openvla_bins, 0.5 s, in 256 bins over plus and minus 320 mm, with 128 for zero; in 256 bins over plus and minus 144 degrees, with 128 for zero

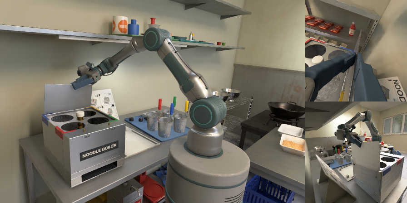R -425 -78 1072, -67 55 -50, -69 -24 68, 2. Base. Camera 602, 6 -96 -27

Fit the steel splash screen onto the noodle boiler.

125 134 128 130 129 126 0 128 128 128
